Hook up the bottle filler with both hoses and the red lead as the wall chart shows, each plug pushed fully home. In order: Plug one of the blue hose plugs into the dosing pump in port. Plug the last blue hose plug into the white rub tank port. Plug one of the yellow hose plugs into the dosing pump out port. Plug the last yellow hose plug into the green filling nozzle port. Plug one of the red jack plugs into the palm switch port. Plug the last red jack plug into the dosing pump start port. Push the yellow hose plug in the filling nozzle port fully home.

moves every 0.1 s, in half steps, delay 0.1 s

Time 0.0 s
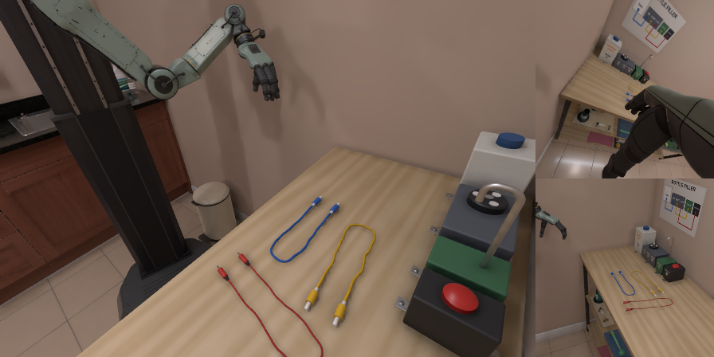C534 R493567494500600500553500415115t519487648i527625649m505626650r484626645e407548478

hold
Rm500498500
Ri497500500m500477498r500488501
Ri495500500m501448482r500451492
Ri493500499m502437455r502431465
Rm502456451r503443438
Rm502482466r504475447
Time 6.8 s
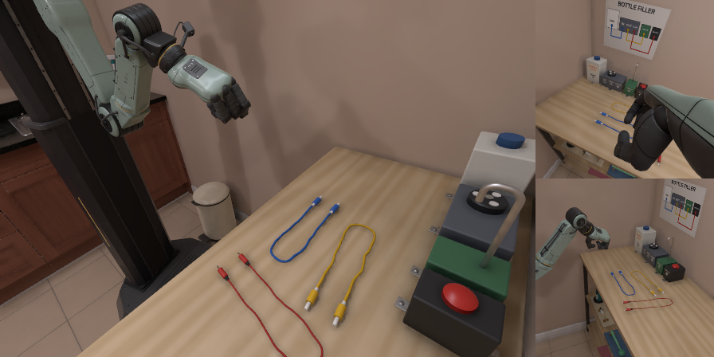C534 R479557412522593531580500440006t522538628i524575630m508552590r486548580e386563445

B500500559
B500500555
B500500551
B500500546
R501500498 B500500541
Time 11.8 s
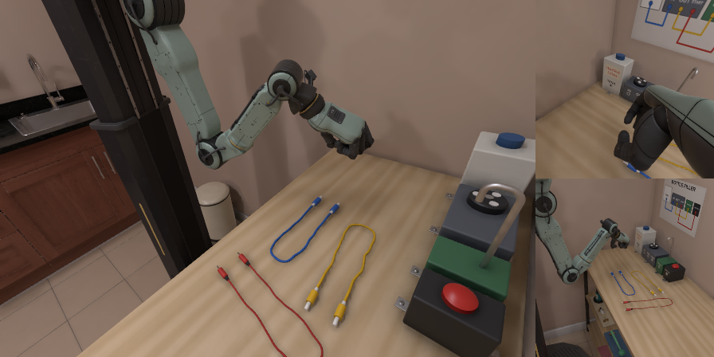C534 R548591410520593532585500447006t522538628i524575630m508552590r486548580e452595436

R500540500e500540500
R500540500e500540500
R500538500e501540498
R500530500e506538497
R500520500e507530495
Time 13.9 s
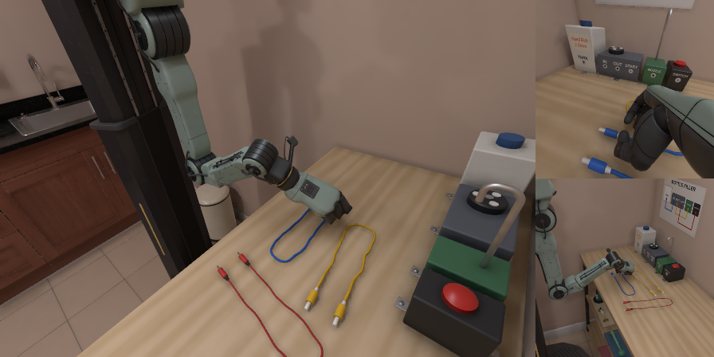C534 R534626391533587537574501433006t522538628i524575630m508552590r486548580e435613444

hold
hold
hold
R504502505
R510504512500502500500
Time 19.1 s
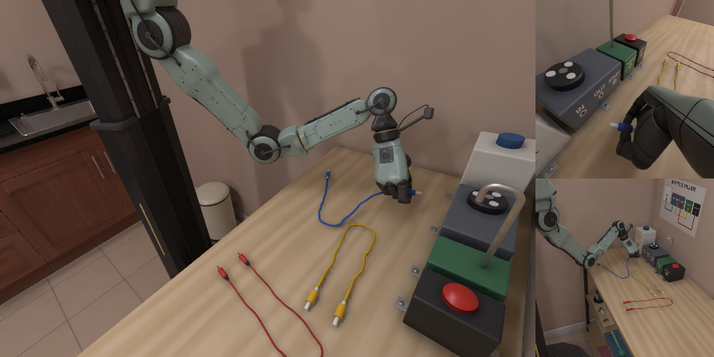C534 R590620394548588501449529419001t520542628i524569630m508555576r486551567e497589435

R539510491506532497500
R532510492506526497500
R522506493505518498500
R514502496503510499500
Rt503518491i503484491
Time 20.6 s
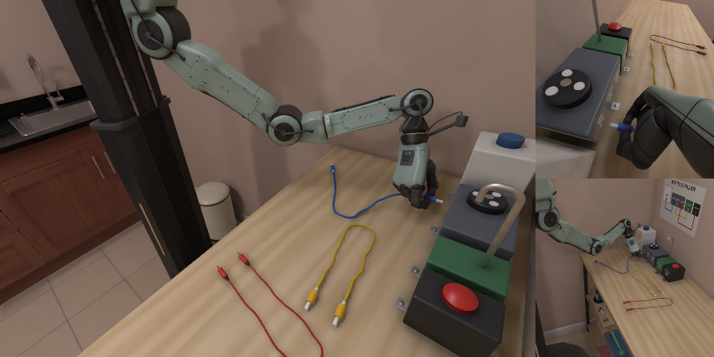C534 R601623390550586490429534438002t520541629i524569630m508555576r486552567e509576433

R509500491495506497500
hold
hold
hold
hold
hold
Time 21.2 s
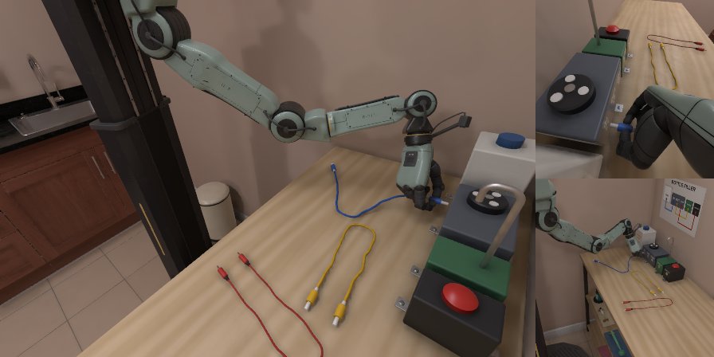C534 R603623388551585485427533440002t520541629i524569630m508555576r486552567e510575434

R501500498502498501500
R504500497504494502500
R505500496504494502500
R506498494504496502500
R508498493
R508500493500498500500
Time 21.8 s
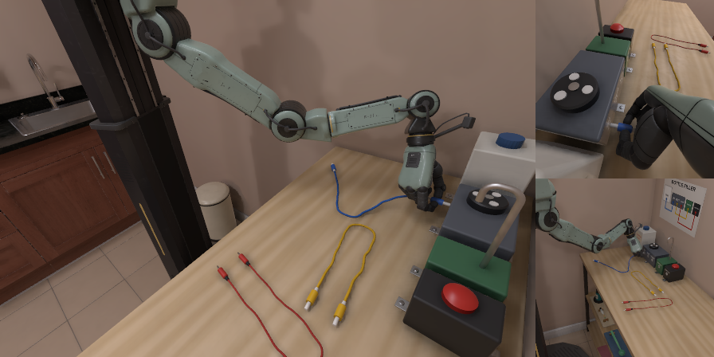C534 R604622387550586490429534438002t520541629i524569630m508555576r486552567e511573432

R506500494
R505500496
Rt503512494i502489495
Rt504514493i503487494
Rt504516492i503486492
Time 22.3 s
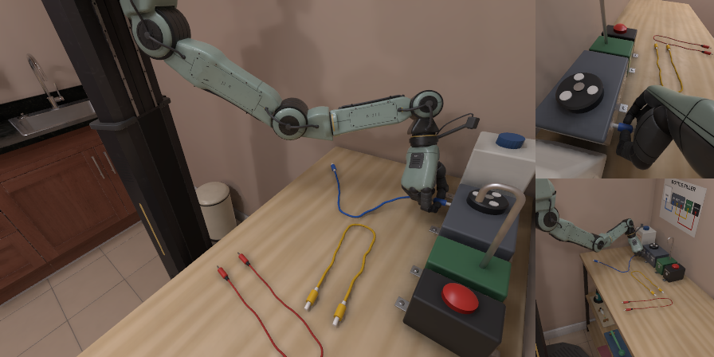C534 R605623386550586490430534437001t520541629i524569630m508555576r486552567e512572432

Rt504518491i502484491
Rt504519490i502482490
R506498497t504519489i499482489
R509496496t505519489
R510500494t506518490i502483490
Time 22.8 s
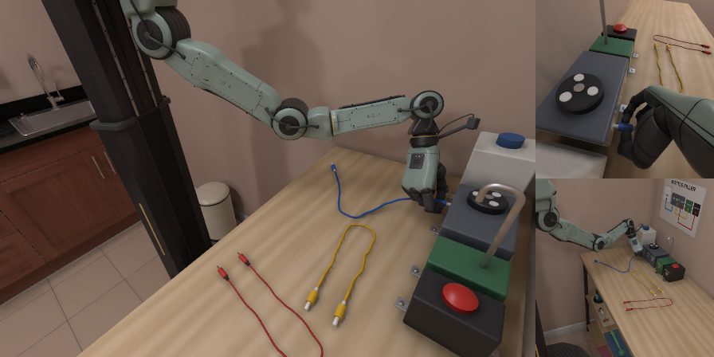C534 R606622386550586490429534438000t518543628i526569630m508555576r486552567e513571431

R511500492i503482490
R512500490t506520489i504481489
R515500490
R517500489
R517502489
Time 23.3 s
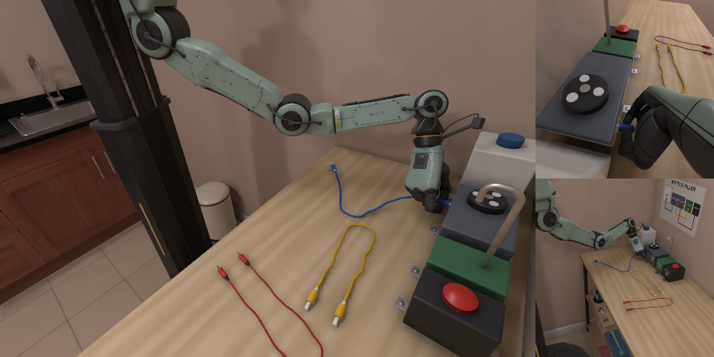C534 R607622384550586490429534438000t518543628i525569630m508555576r486552567e515568430

R515500490
hold
hold
R505502498
R497500505
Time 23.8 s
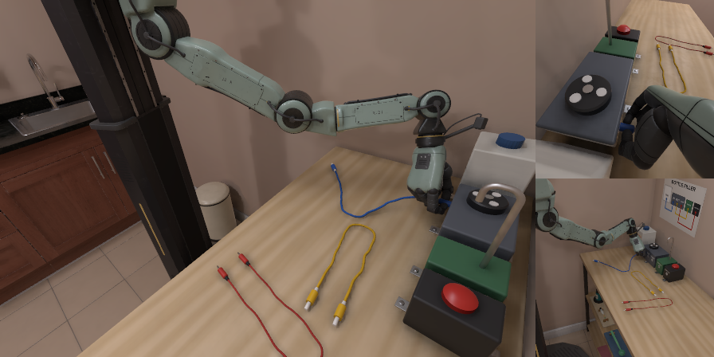C534 R608622384550586489429534438000t517543628i524570630m508555576r486552567e515568430

R497500505
hold
hold
Rt504514493i502487493
R499498502t501505498i500495498
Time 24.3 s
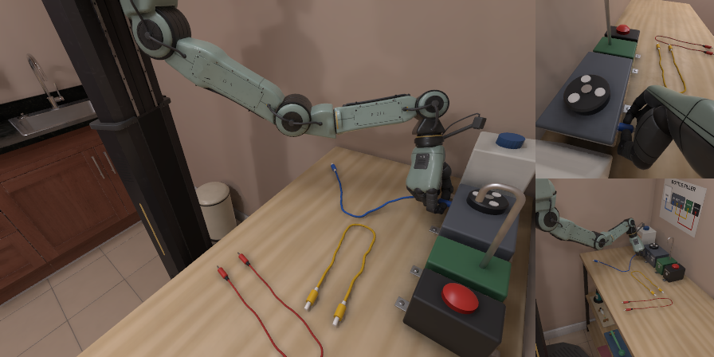C534 R608622384550586490430534438000t519543628i525569630m508555576r486552567e514569430

R495490502t500499500i501500500
R490482502i501500500
R483474502500496500500t500500499i500500499
R478470504499492502500t500499499i500500499
R474478511497484501500t501497500i499504500m500499503r500499503
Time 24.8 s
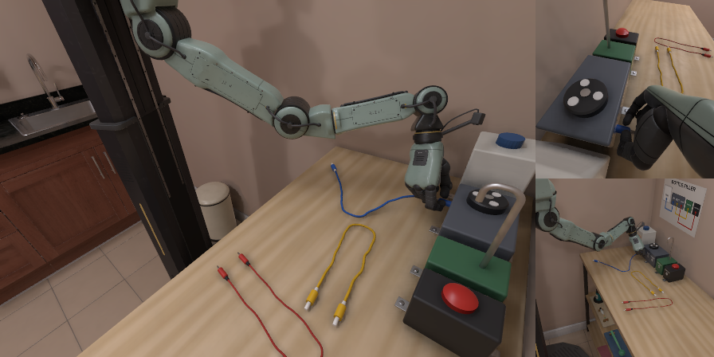C534 R606619385551586491431534437002t519541628i525570631m508555576r486552567e512572431

R473486520497476501500t502497500m500499507r500498506
R472496526496470503500t502498501i499503500m500500507r500499506
R473498529494466503500t502499501m500500507r500499506
R472500531495464502500i500501500m500499506r500499505
R471502532495464502500m500499505r500498505
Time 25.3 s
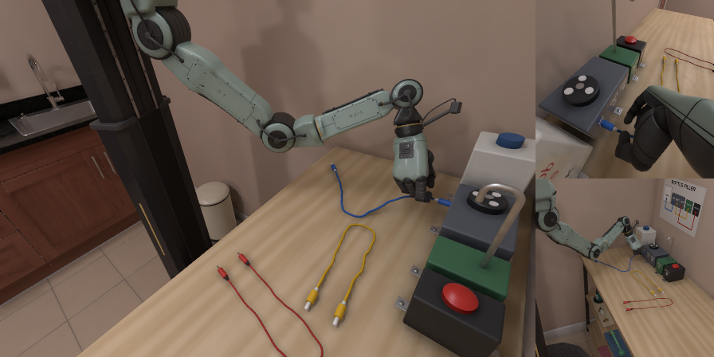C534 R597615392550587501450530419007t521538629i524575631m508553585r486550576e499586435

R471502532495464502500
R472502531496464500500m500500502
R472502531496464500500
R472504531494464499500
R472504531494464499500
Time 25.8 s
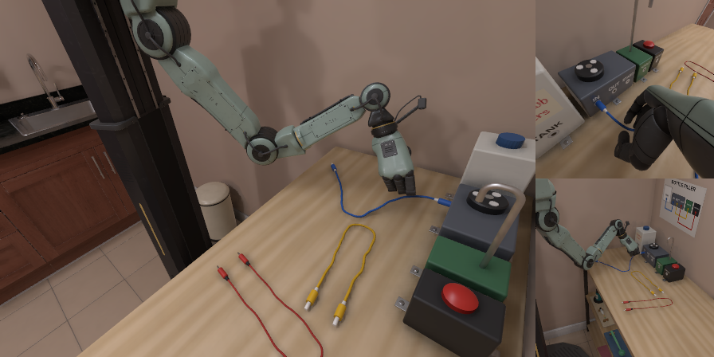C534 R589615401547587514481525405007t522538629i524575631m508552589r486548579e486597438

R472502531496464500500
R472502531496464498500
R472504531496464498500
R472504531496464498500
R472504531496464498500
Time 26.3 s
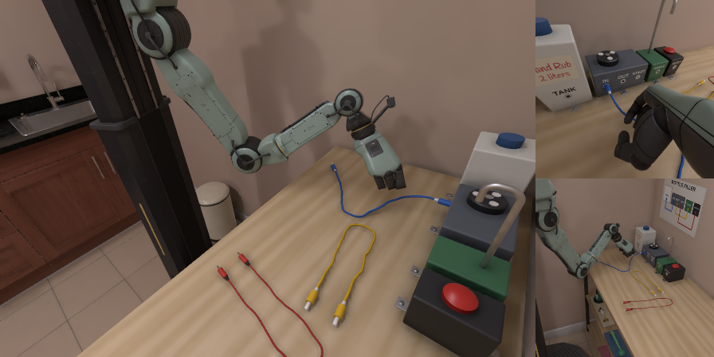C534 R582616409542588524512520403007t522538629i524575631m508553589r486548579e476603439

R472506531496464495500
R475504530496464495500
R475504530497464496500
R472506531497464496500
R472506531497464496500
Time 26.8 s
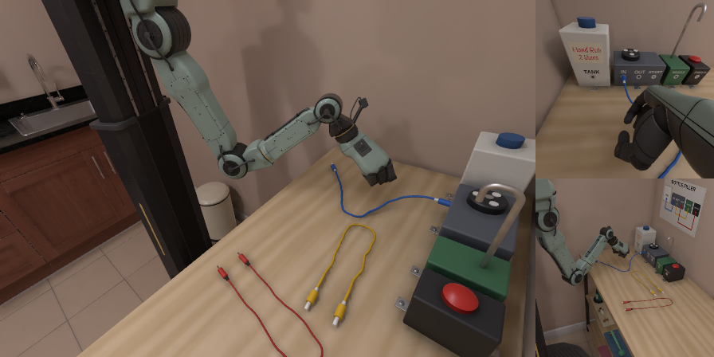C534 R573617419534588534549515414007t522538629i524575631m508553589r486548579e462609441

R474506531497464496500
R474506531498464495500
R474508531498464495500
R475508530498464495500
R475508530500464496500
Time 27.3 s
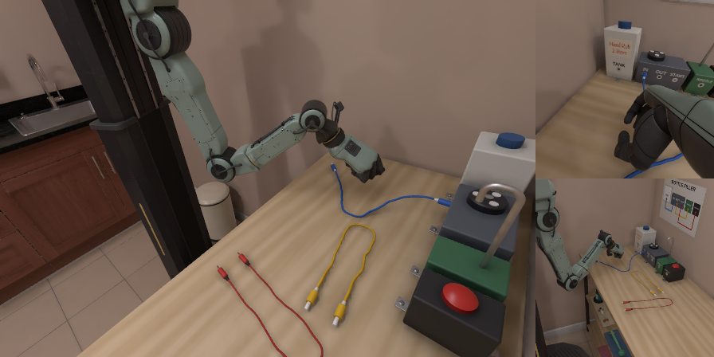C534 R565619428524588541576509436007t522538629i524575631m508553589r486548579e453611441

R474510531500464496500
R475510530500464496500
R475510530500464496500
R474512531500464496500
R475514530500464496500
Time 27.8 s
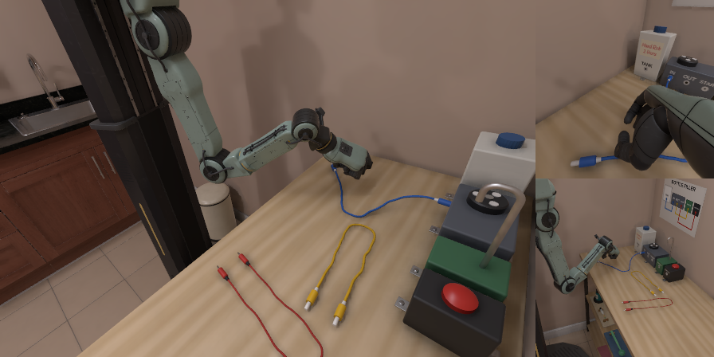C534 R557622437513587547594505466007t522538629i524575631m508553589r486548579e447612442

R476516528501466494500
R480516525503468495500
R483514523502472496500
R488510514501482498500
R493506510500488500500
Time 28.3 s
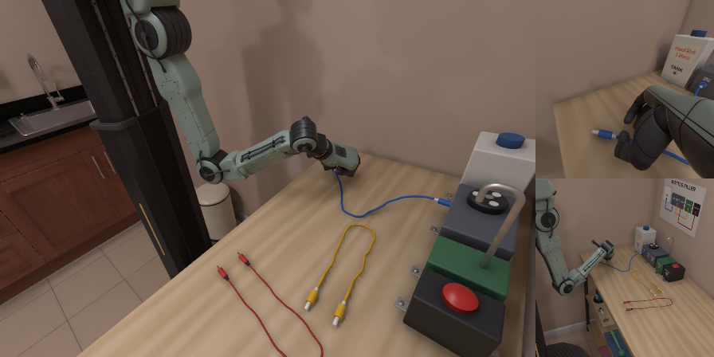C534 R551626444502587549600500495007t522538629i524575631m508553589r486548579e446612442

hold
R499500502
hold
hold
R502502505
R502506513
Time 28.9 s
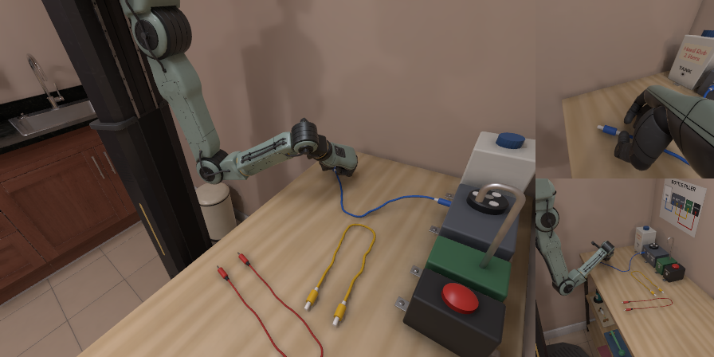C534 R550627445500587549600500499007t522538629i524575631m508553589r486548579e446612442

R501510523
R500512530500502500500
R499514527
R500516521
R501518512
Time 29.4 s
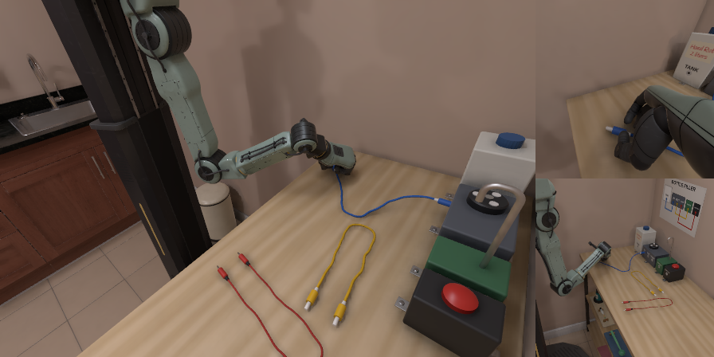C534 R551630452501587549600500498007t522538629i524575631m508553589r486548579e443613444

R501518503
R500514500
R500508500
hold
Rt500499500
